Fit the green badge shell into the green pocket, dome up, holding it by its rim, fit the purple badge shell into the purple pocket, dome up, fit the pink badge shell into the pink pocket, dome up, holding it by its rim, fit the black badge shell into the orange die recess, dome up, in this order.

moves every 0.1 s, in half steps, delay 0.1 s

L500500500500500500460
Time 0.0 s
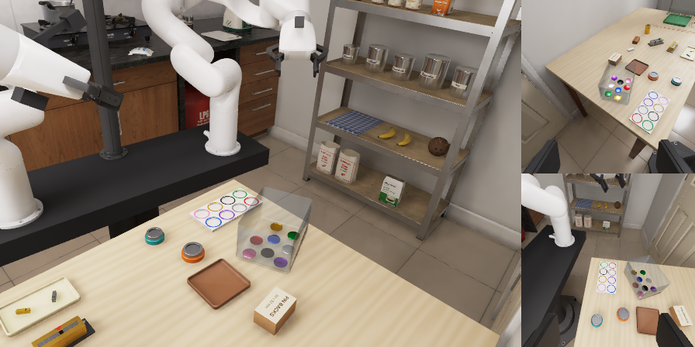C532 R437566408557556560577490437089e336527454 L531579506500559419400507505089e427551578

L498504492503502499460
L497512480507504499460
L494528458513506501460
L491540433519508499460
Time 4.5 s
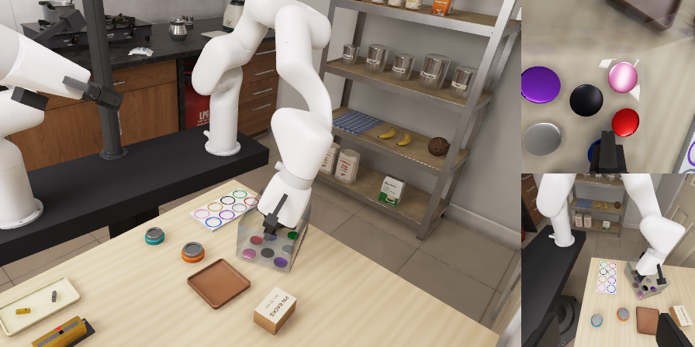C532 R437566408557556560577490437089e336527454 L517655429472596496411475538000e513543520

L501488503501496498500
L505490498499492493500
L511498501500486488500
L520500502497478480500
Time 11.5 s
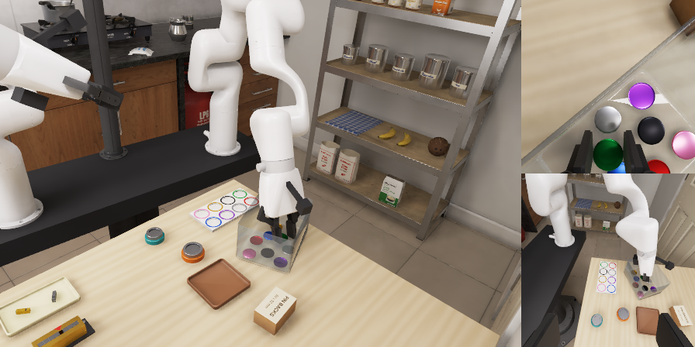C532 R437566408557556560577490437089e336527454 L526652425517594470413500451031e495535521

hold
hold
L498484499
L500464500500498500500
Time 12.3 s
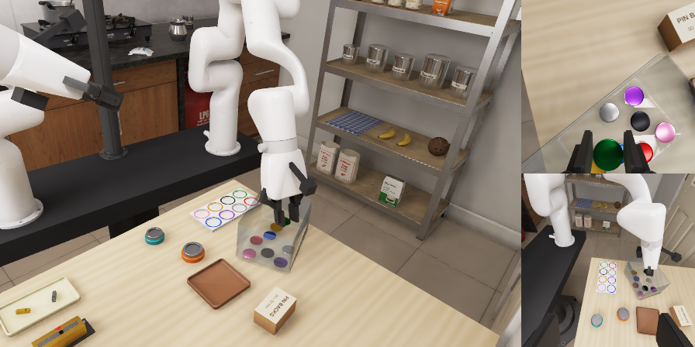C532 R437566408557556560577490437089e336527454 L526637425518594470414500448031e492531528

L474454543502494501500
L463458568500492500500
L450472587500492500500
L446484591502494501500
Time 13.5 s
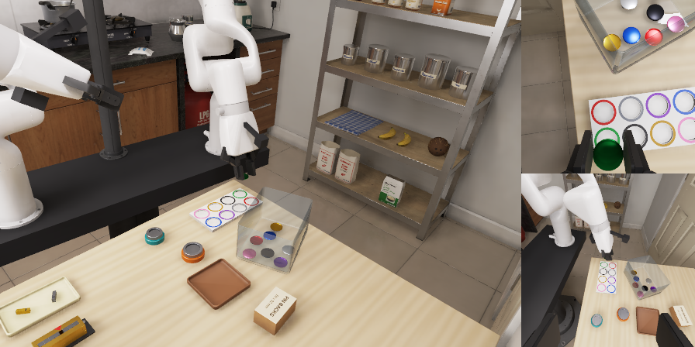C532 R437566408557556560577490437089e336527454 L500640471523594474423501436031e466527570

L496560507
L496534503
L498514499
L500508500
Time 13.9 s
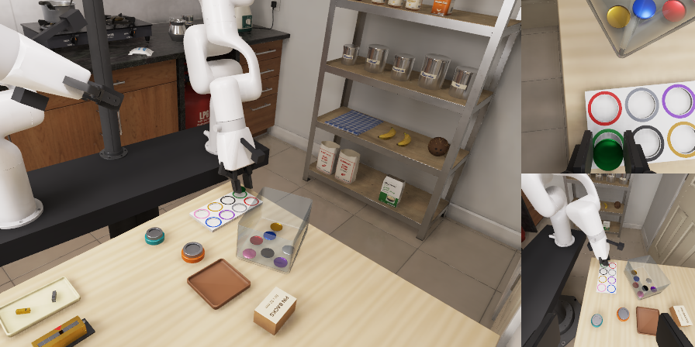C532 R437566408557556560577490437089e336527454 L499651472523594474425500434031e467525558

hold
L500500500
hold
L500500500
hold
L501504498
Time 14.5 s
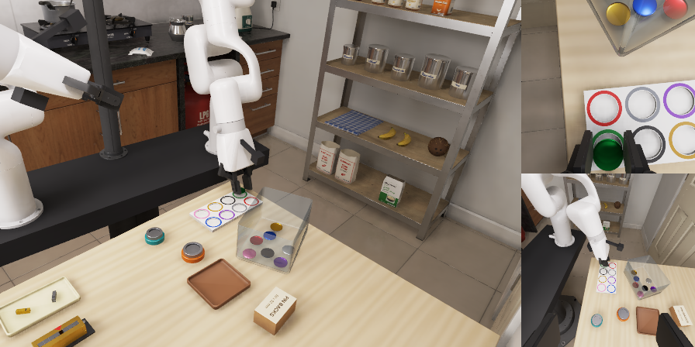C532 R437566408557556560577490437089e336527454 L499651472523594474425500434031e467525557

L501510498
L501512498
L501510498
L501506498
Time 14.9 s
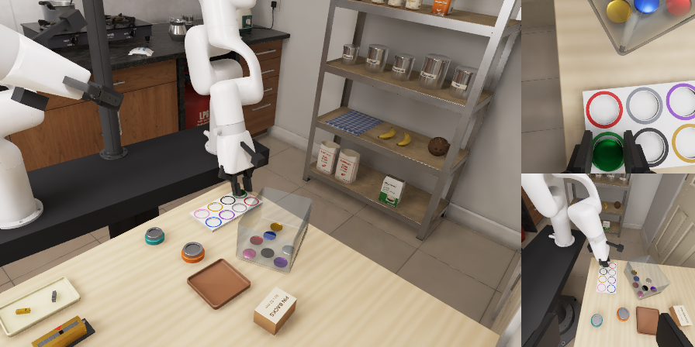C532 R437566408557556560577490437089e336527454 L499653472523594474425500434031e468525554

L500504500500498500506
hold
hold
hold
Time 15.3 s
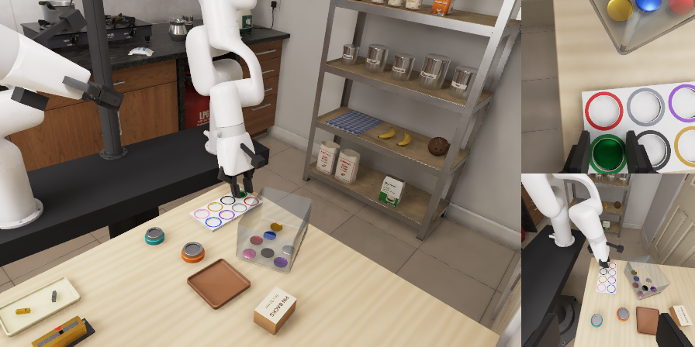C532 R437566408557556560577490437089e336527454 L499654472523594474425500434037e468525552

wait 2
L500482500499504502500
L502462496499506502463
L505434487499510502500
L507414474498516504500
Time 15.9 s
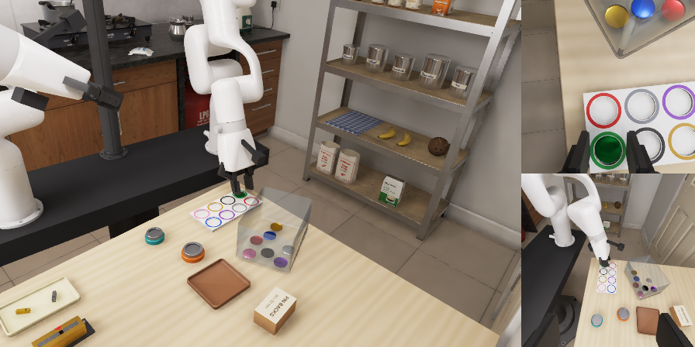C532 R437566408557556560577490437089e336527454 L499650472522594473424500435037e468525558

L511410451496520507500
L520424431498522508500
L527442410499522506500
L530466400499520506500
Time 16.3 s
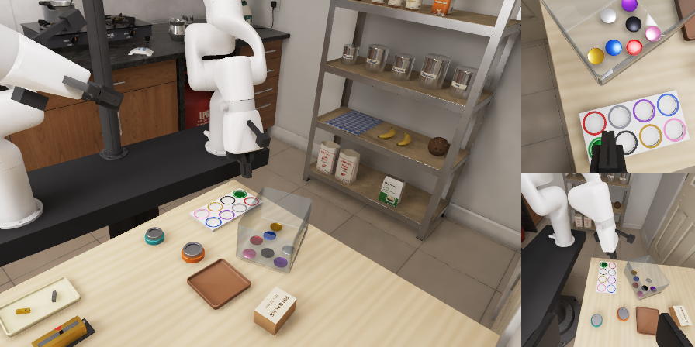C532 R437566408557556560577490437089e336527454 L502632462514594468416495447000e472526568

L532486392497518505500
L535496391495516504500
L535502391497516505500
L532502392498514504500
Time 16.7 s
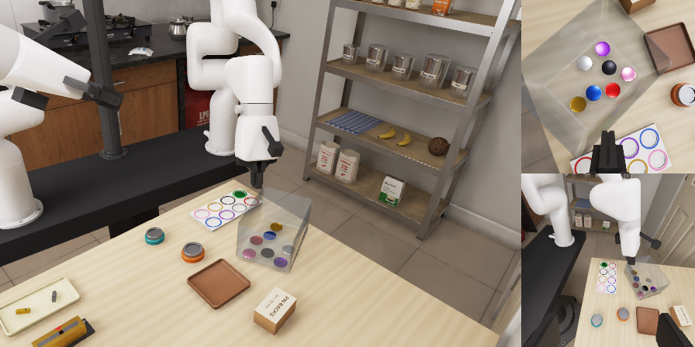C532 R437566408557556560577490437089e336527454 L509628440506594466409491459000e480525549

L529502402496512503500
L526502416496512503500
L521500441496510503500
L509500464
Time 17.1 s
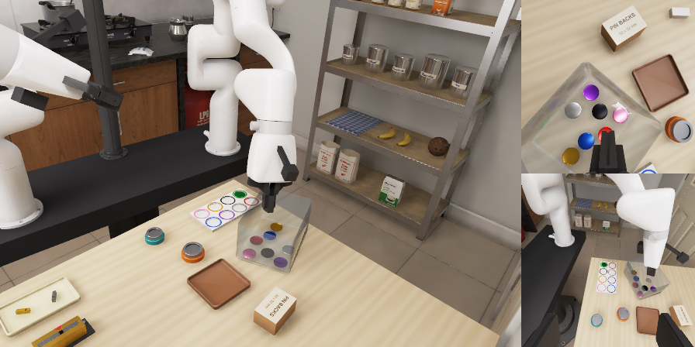C532 R437566408557556560577490437089e336527454 L515629419500593465406488469000e486529530

L502500483497502501500
L503500495
hold
hold
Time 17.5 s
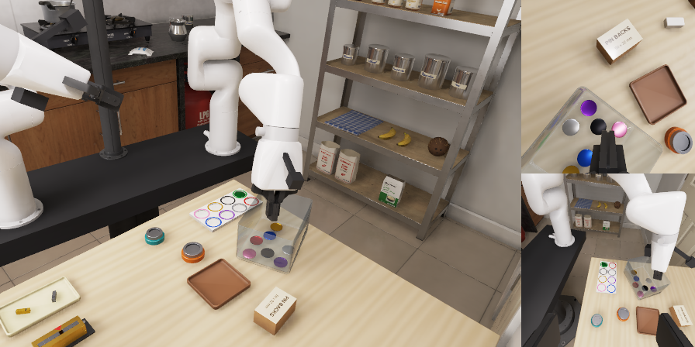C532 R437566408557556560577490437089e336527454 L517629414498593463405487471000e488531526

hold
hold
L500514500
L500534500
L499566502
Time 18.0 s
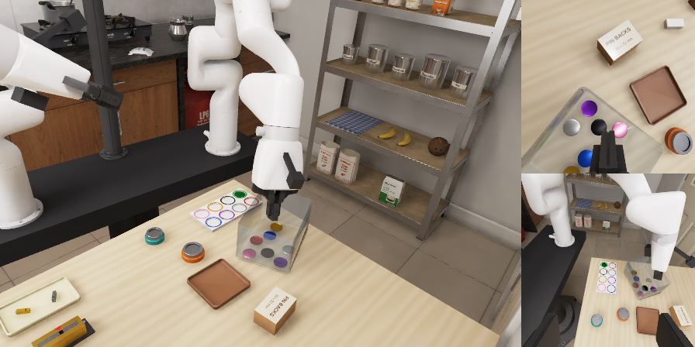C532 R437566408557556560577490437089e336527454 L517629414498593463405487471000e488531526

L498584499
L498588499
L500576500
L502554501
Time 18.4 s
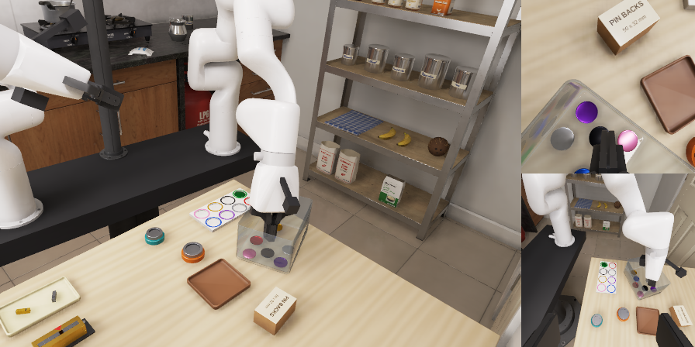C532 R437566408557556560577490437089e336527454 L516645414498593464405487471000e491535518

L499534502
L498518499
L502512501
L500510500
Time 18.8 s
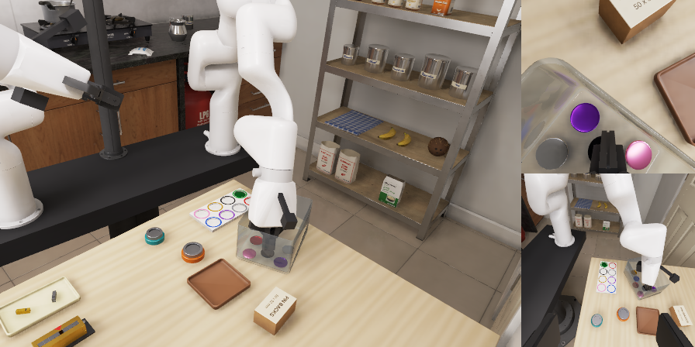C532 R437566408557556560577490437089e336527454 L517654414498593463405487471000e493538514

L500506500
L503508506500498500500
L508508514500496500500
L516508525503494499500
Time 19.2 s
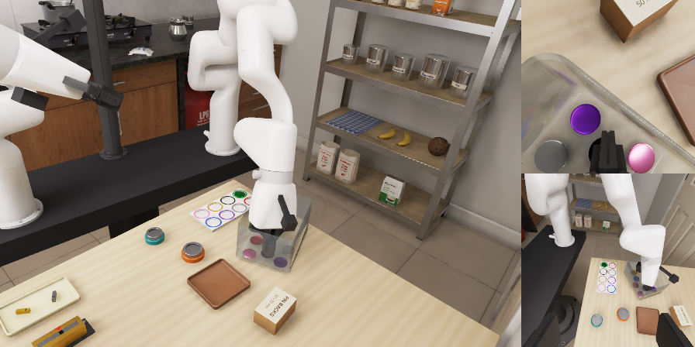C532 R437566408557556560577490437089e336527454 L517655414498593463405487471000e493539514

L521508532503492499500
L522508535502492501500
L521508532502492501500
L516508525502494501500
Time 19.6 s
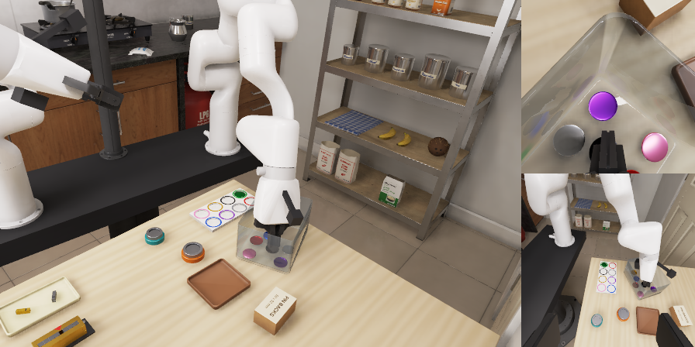C532 R437566408557556560577490437089e336527454 L520655419500593463407487466000e493537516

L509506516502496501500
L507498513
L502490505500498500500
L500488491495498497500
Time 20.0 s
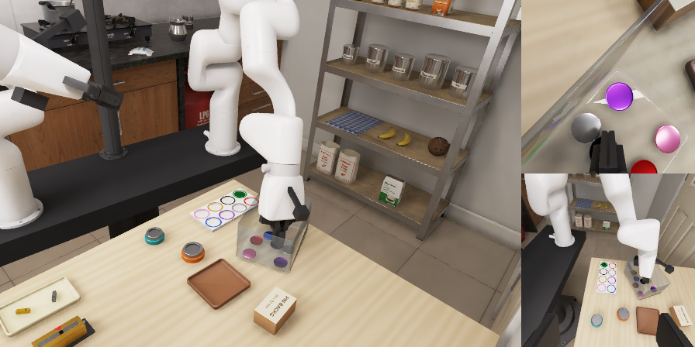C532 R437566408557556560577490437089e336527454 L523655423501593463408487463000e494536518

L501492478489498494500
L502500467481494489500
L502502458474492486500
L500504454472492485500
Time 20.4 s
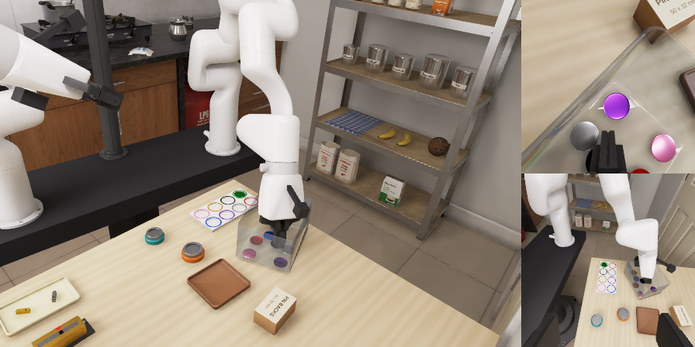C532 R437566408557556560577490437089e336527454 L523653419506590456408487462000e494537517

L503502454472492485500
L502502462477494488500
L501502473482496490500
L503502486
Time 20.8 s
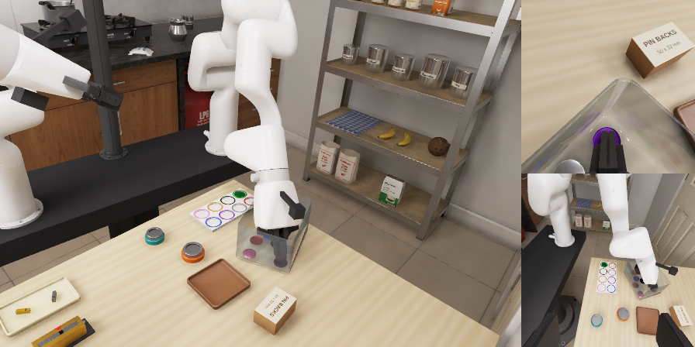C532 R437566408557556560577490437089e336527454 L523654410517579441409489459000e496542510

L500506496496498500500
L500506500
L499506502500500500500
L496504503502502501500
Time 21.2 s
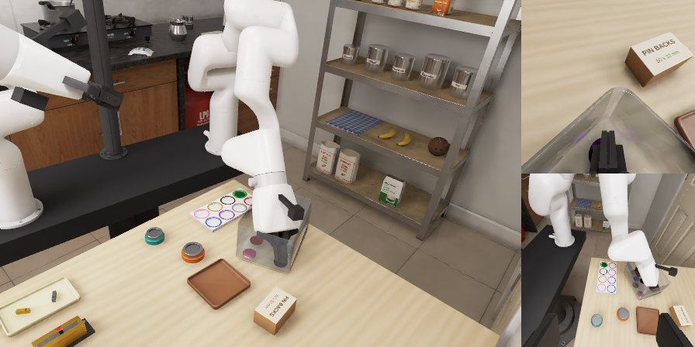C532 R437566408557556560577490437089e336527454 L524654408519576438410489458000e498544508

L494504506505504503500
L492504511511508504500
L489504517515510506500
L486504522520512509500
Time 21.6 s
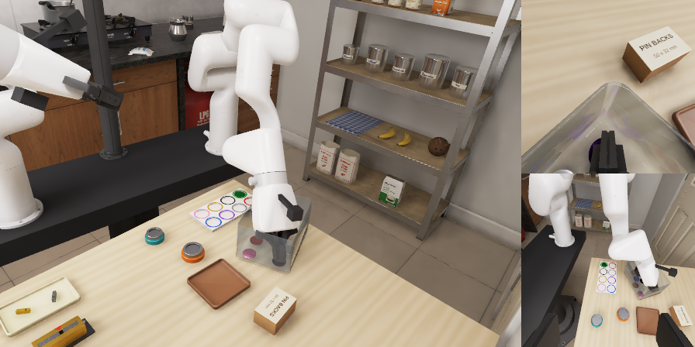C532 R437566408557556560577490437089e336527454 L523654409516578440409489461000e498543510

L484504525524514511500
L483504523522516510500
L487504520518514510500
L491504516512508507500
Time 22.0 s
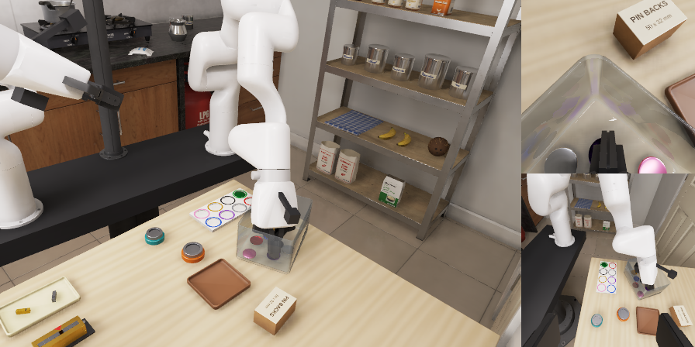C532 R437566408557556560577490437089e336527454 L519655413506587451406489469000e496539514

L495502509509504505500
L495496504
L500490500
L501488498504500497500
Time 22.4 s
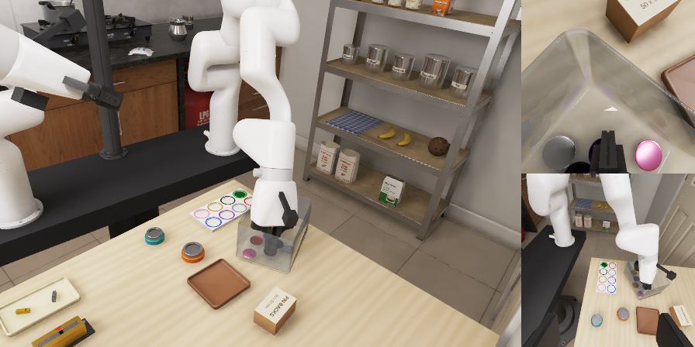C532 R437566408557556560577490437089e336527454 L518655416500591458405487472000e495538515

L503492495507498495537
L503496495514496492500
L504498497519494490500
L504496497516494491500
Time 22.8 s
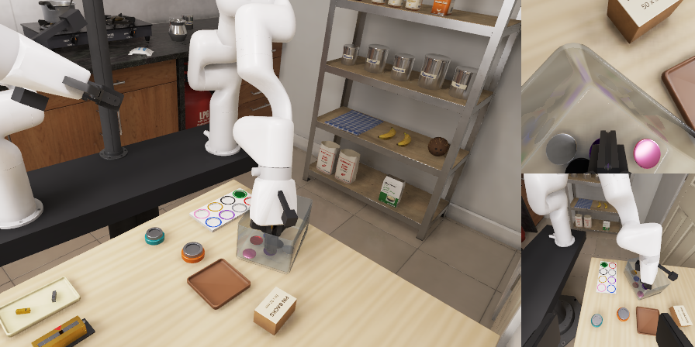C532 R437566408557556560577490437089e336527454 L518654415504593463405492470006e491538514

L503498499511496492500
L504500502506498497500
L501498498504500497500
hold
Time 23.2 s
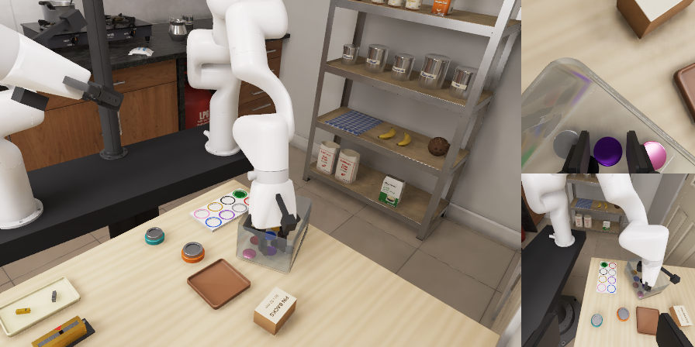C532 R437566408557556560577490437089e336527454 L519653415509595472406499467037e487538513

hold
hold
hold
L499502502504498502500
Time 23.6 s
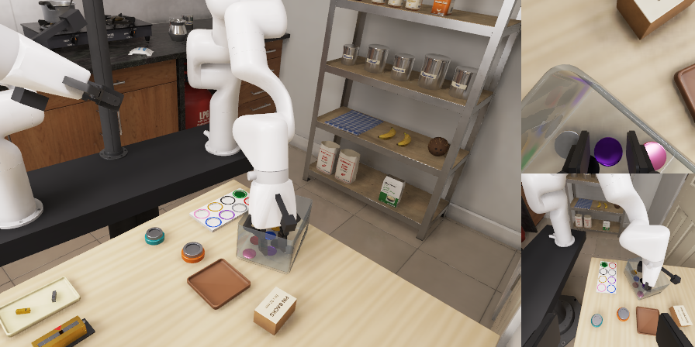C532 R437566408557556560577490437089e336527454 L519653415510596473406500467037e486538512

L499506502507498504500
L499508502
L501510503
L499508502
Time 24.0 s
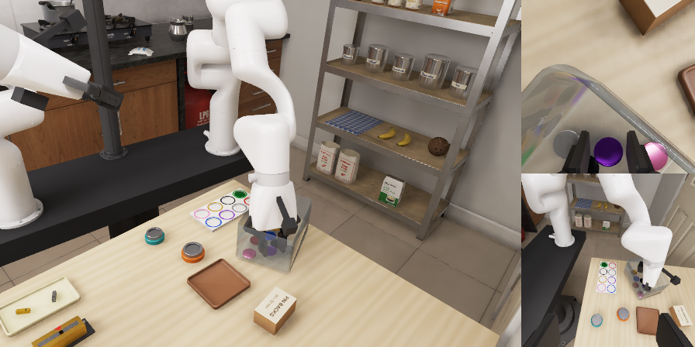C532 R437566408557556560577490437089e336527454 L519654416509597476406500466037e486539512

hold
L500502500
L500502500500500500495
L500502500
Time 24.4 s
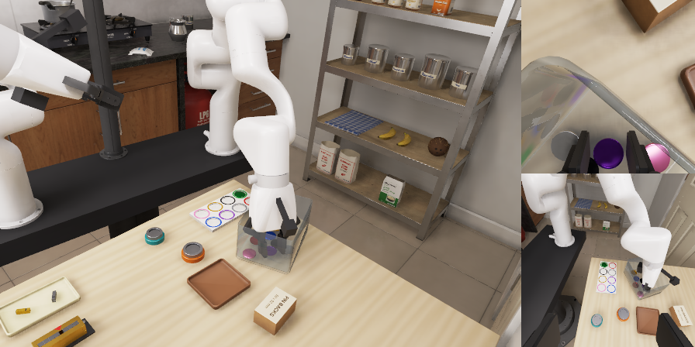C532 R437566408557556560577490437089e336527454 L519655416509597476406500466037e487539511

hold
hold
L500500500500500500497
hold
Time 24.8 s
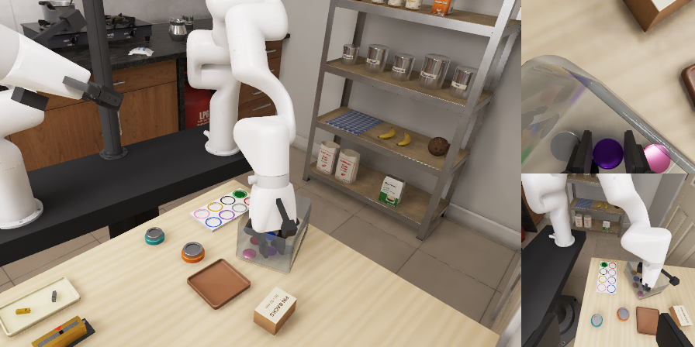C532 R437566408557556560577490437089e336527454 L519655416509597476406500466032e487539511

L500500500500500500496
L500498500
L500496500
L500490500
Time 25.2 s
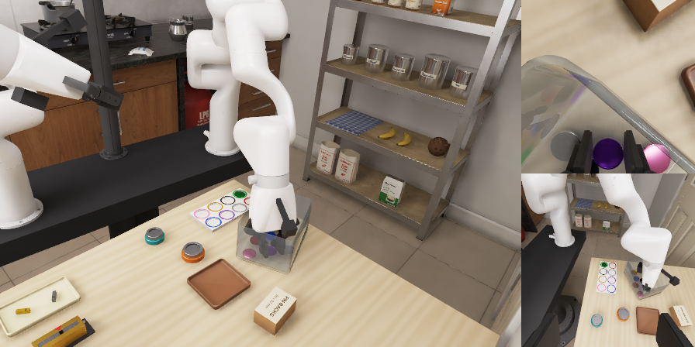C532 R437566408557556560577490437089e336527454 L519655416509597476406500466031e487539511

L500488500
L500484500
L500486500
L500488500
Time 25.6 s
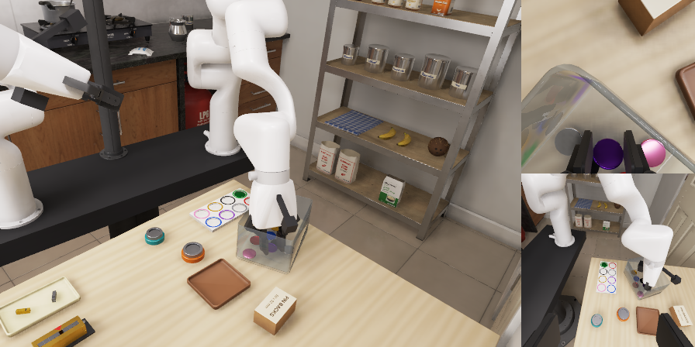C532 R437566408557556560577490437089e336527454 L519653416509597476406500466031e486538512

hold
hold
hold
R504502502503500499460 L499494502496498507500
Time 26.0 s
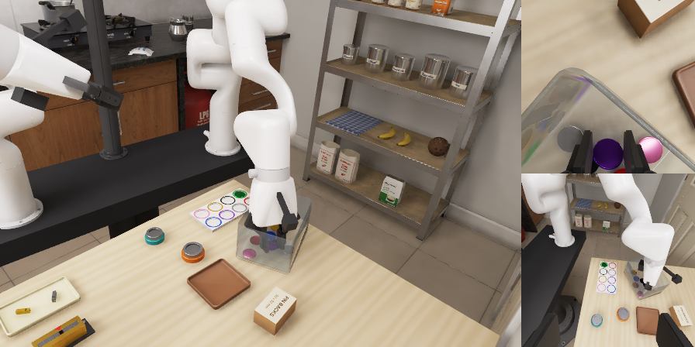C532 R437566408557556560577490437089e336527454 L519651416509597476406500466031e486538513

R510506503504502497460 L498484504494496515500
R518512505509502496460 L499470506490494522500
R524516506513504493465 L492464510488492530500
R533522507517506493500 L492462511486490533500
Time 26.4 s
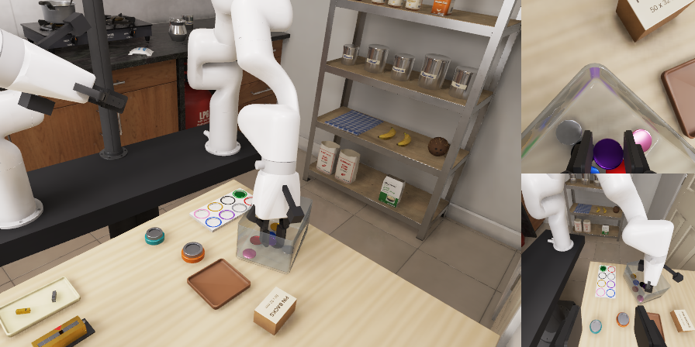C532 R440568409559552562576491436042e337527453 L518647417498596471408487463031e489536516

R538522509519506490500 L490464515485492535500
R542528511522506489500 L488462514485492535500
R542528511522508489500 L490462515485490535500
R542528511522508489500 L489464517485490535500
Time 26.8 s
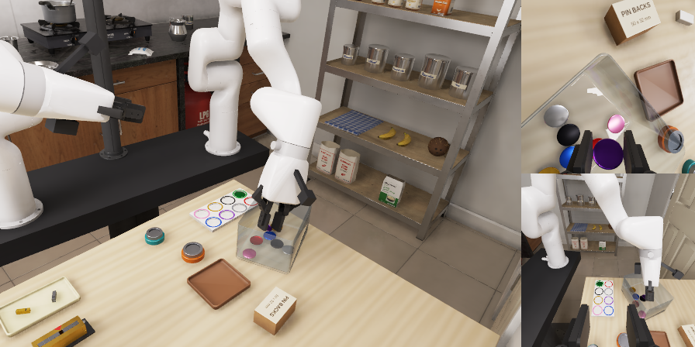C532 R448573411564539566573496431037e341526450 L516639420477589460417461460031e493533524

R542526511520506488500 L489464517485490535500
R543526510520506488500 L488464514487492536500
R542528511522508489500 L488464514485492535500
R540528510522508489500 L490464515485490535500
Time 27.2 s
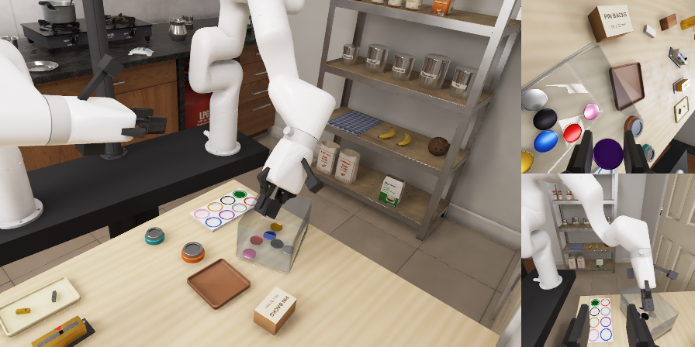C532 R457579413570523568569501428037e347525445 L513631423460576449433437460031e494530530

R541528513522506489500 L489464517485490535500
R542528511522508489500 L488466514485492535500
R541528513522508489500 L490466515485492535500
R541526513520506488500 L487466516485492535500
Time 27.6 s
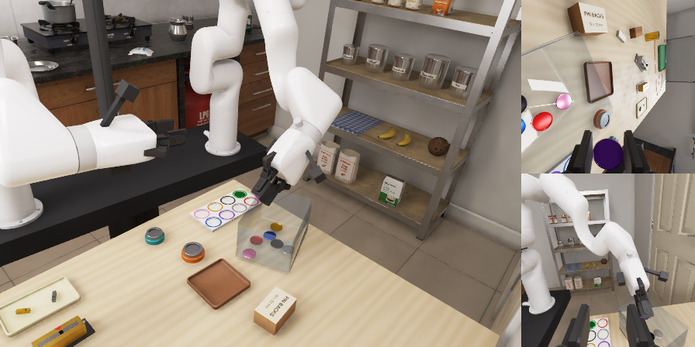C532 R466585416574507566566508425037e356525440 L511623426447558438455419464031e493529535

R543528517522506489500 L490466515485490535500
R543526517522508489500 L485466515486492533500
R545526518522508489500 L485468515485492535500
R543524521522506489500 L485466515485490535500
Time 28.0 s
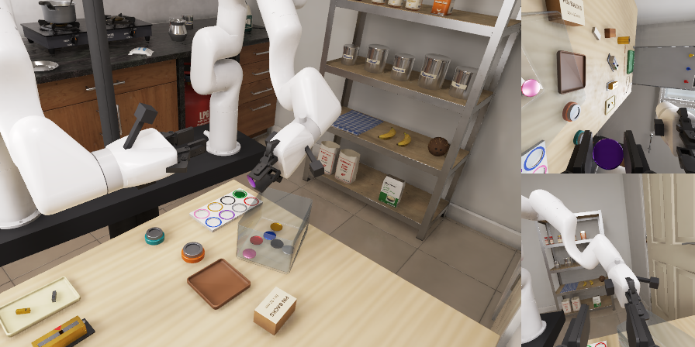C532 R475590419577491563563515424037e367526436 L508616429440536429479407471031e493528538

R543524521522506489500 L487468516485490535500
R541522525520506488500 L485466515485490535500
R541518525519508490500 L485468515485492535500
R531514522515506493500 L483468514483492534500
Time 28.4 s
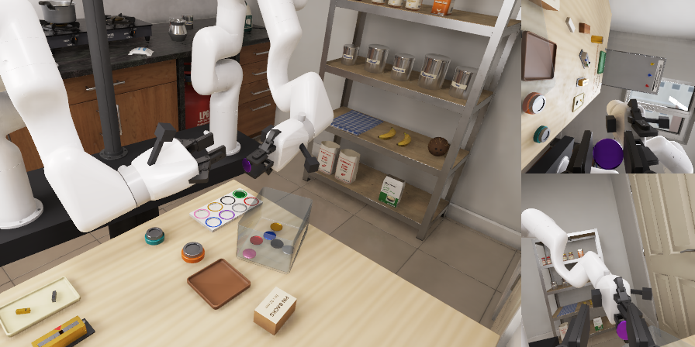C532 R485595424578476557562522424037e379530432 L505609432439512421506402480031e493527540

R524510518512504495500 L483470514484492533500
R516506513509504496500 L487476511490492526500
R509502509 L491482509492494519500
R504504502 L493492505
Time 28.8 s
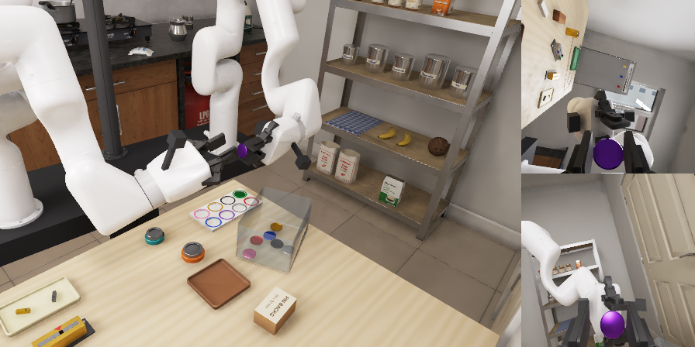C532 R489597428579468552561525425037e386533431 L502602434444493418527404490031e493527541

R504502502501500498500 L497500501498500504500
hold
L500500500
hold
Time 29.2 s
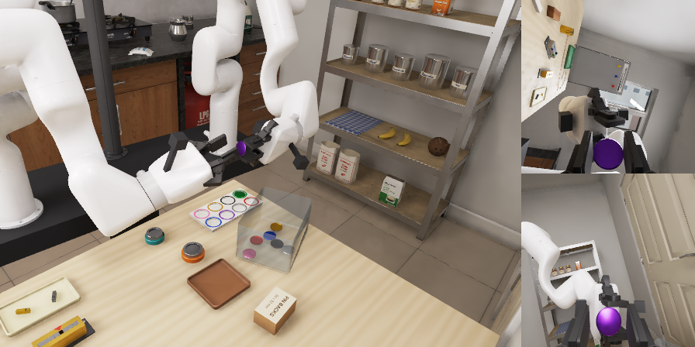C532 R490597428579467552561526425037e387533430 L501602435444490418530405492031e493527540

hold
R504500505498500504500
R509500509494502506500
R515500515491502509500
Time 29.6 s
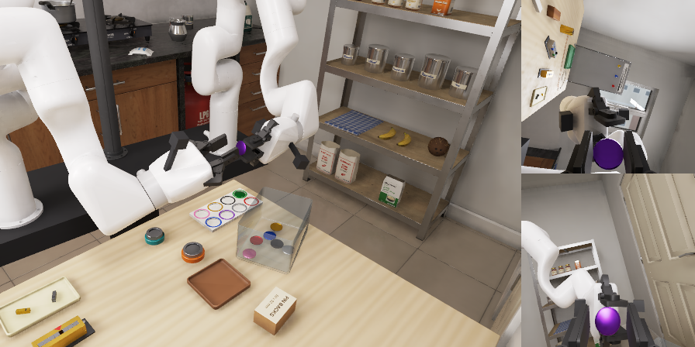C532 R491597428579469552560526424037e386533431 L501602435444490418530405492031e493527541

R516502516492504510500
R515502515494502506500
R511504513
R509502505
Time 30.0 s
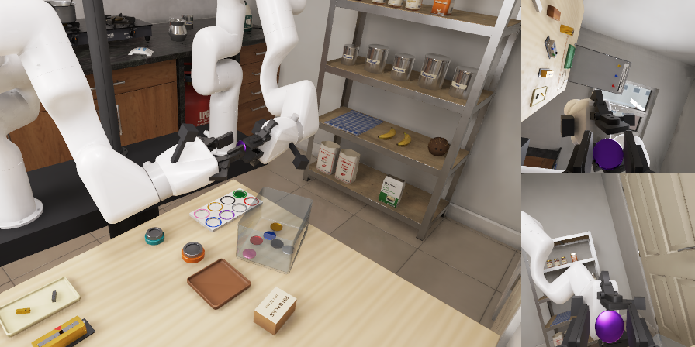C532 R494598432581475553558525422037e384531433 L501602435444490418530405492031e493527541

hold
R502500501
hold
R500500500500500500495
R500500500
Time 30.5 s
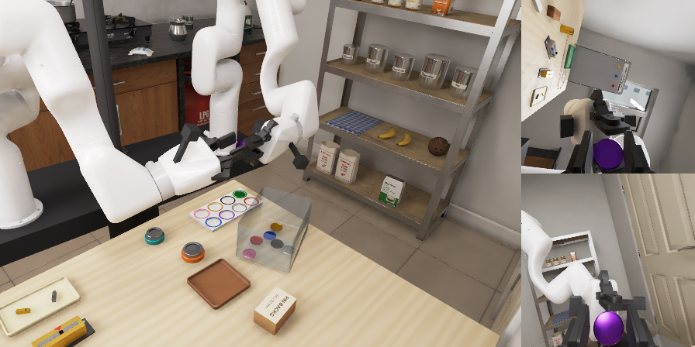C532 R495598432581476553558525422037e384532433 L501602435444490418530405492031e493527541

hold
hold
R500500500500500500497
hold
